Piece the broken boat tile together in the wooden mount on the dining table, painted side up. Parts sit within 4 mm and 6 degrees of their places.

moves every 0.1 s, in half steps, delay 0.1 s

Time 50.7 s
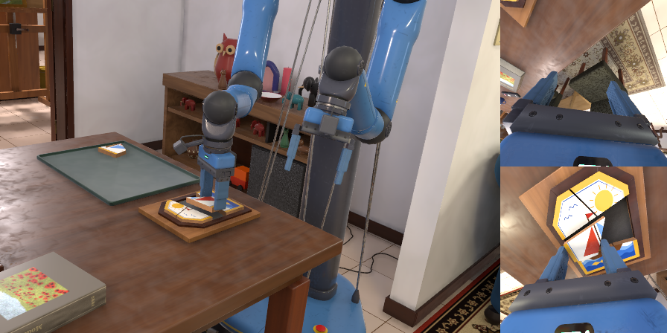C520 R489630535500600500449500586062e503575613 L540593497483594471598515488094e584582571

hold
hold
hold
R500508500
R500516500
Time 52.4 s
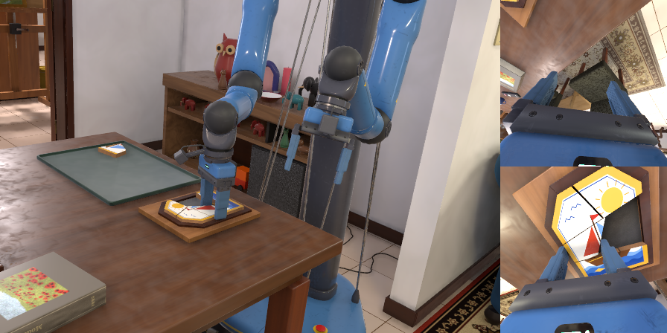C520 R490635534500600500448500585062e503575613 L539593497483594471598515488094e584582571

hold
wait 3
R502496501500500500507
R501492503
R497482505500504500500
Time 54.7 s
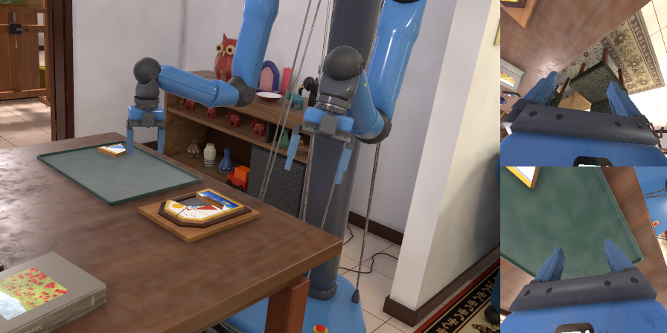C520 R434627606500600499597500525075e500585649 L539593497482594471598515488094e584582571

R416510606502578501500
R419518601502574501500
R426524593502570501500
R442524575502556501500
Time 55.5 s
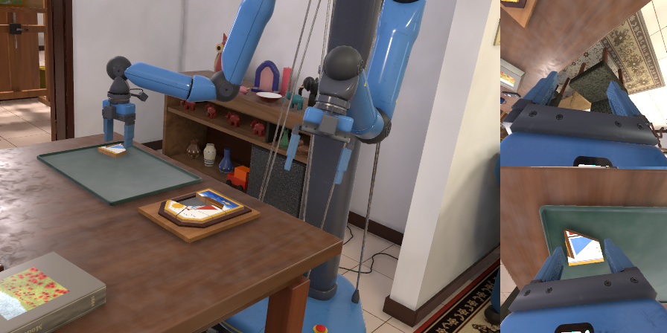C520 R409634639500600499584500445075e488583652 L539593497483594471598515488094e584582571

hold
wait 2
R500500500500500500508
hold
hold
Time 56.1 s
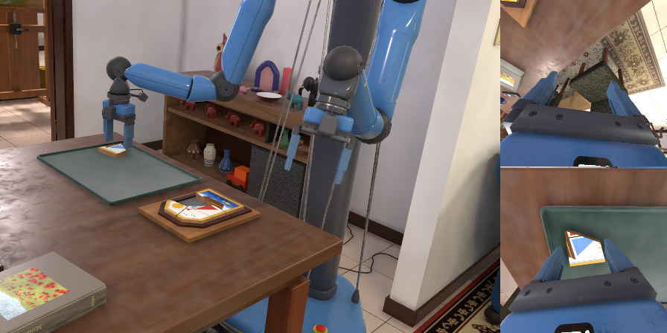C520 R409634639500600500584500445075e487583652 L539593497483594471598515488094e584582571

hold
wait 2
R500502500
R500504500
R500508500
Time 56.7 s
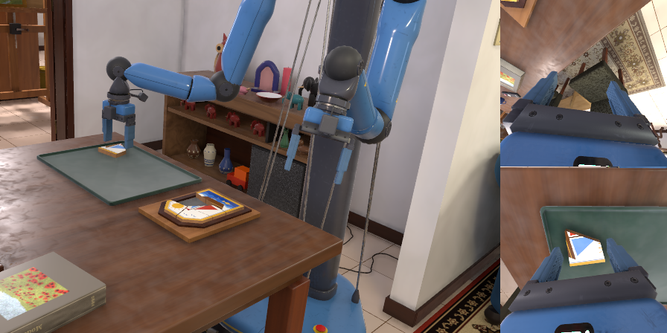C520 R409634639500600500584500445083e487583652 L539593497483594471598515488094e584582571

R500514500
R500516500
R500510500
R500504500
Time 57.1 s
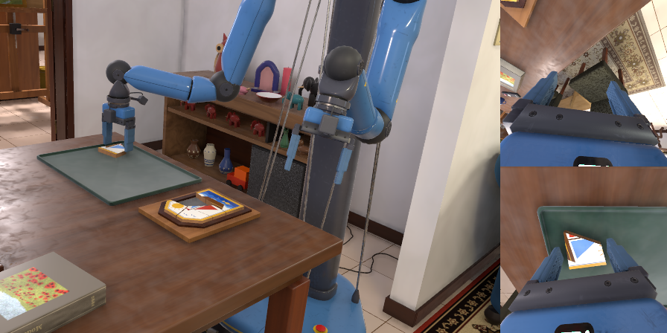C520 R409637639500600500584500445083e488583652 L539593497483594471598515488094e584582571

R500502500
hold
hold
R500498500500500500475
hold
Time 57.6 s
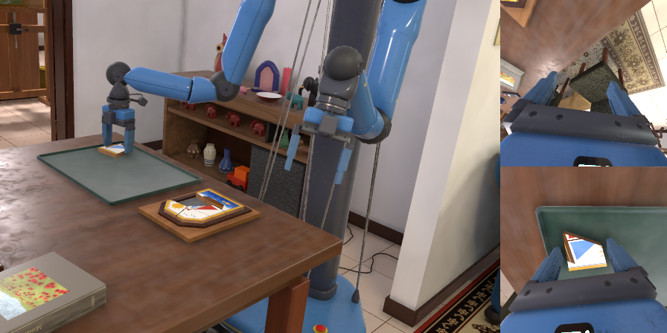C520 R409638639500600500584500445083e488583652 L539593497483594471598515488094e584582571

hold
hold
hold
hold
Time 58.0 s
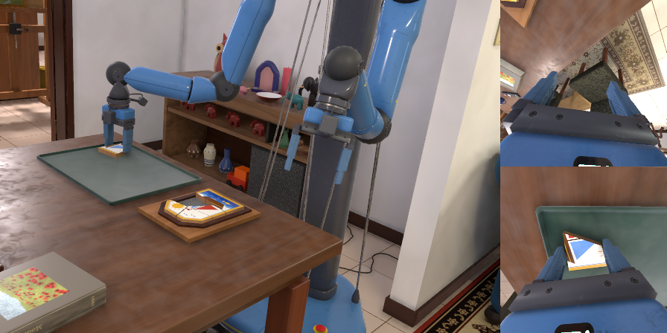C520 R409637639500600500584500445069e488583652 L539593497483594471598515488094e584582571

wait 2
R500496500
R500490500
R500476500
R503464499
R505460496500504500500
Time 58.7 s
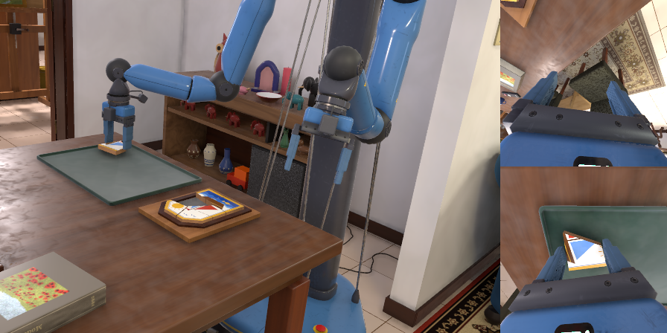C520 R409634639500600500584500445069e487583652 L539593497483594471598514488094e584582571

R510462487500508500500
R524472468500518500500
R543486444498528499500
R560494419498540499500
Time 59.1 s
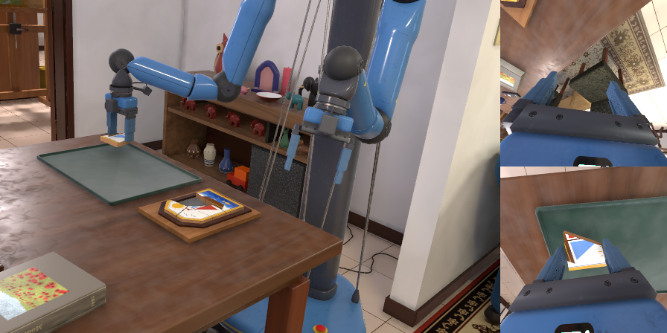C520 R413627633500600500577500436069e489583651 L539593497483594471598514488094e584582571

R573496401500552500500
R581498392500556500500
R583500391498558499500
R582500390498558499500
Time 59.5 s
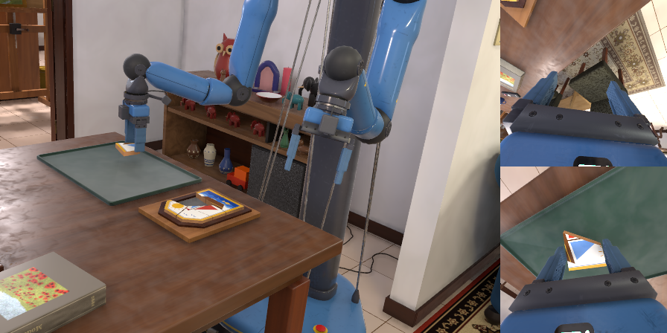C520 R429627611499600501547501412069e497584649 L539593497483594471598514488094e584582571

R582500390498558499500
R583500389498558499500
R583500389498558499500
R583498389498558499500
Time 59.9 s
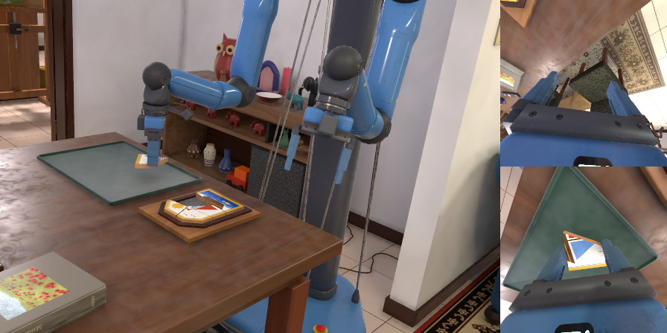C520 R447627587500600501504501400069e500584645 L539593497483594471598514488094e584582571

R583498389498558499500
R583500389498558499500
R580504389497558501500
R576506396497554501500
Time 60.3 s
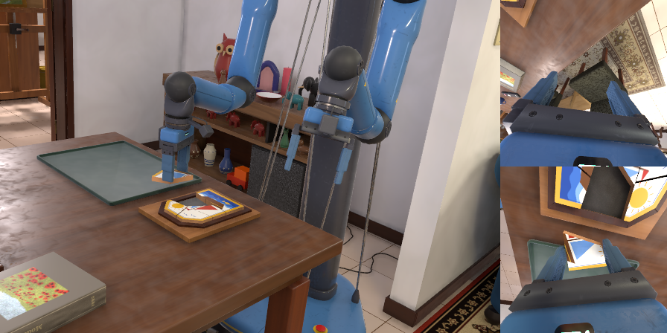C520 R465627562500600501460501408069e499582634 L539593497483594471598514488094e584582571

R566508409498546499500
R549508434498534499500
R531506456498522499500
R513504478498512499500
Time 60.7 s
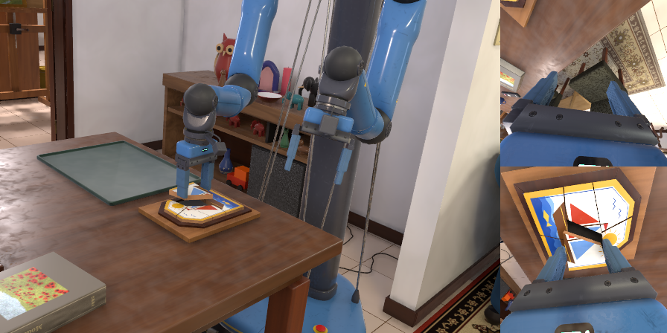C520 R478629545500600501434500425069e500578622 L540593497483594471598515488094e584582571

R504500493
hold
hold
R500500500
hold
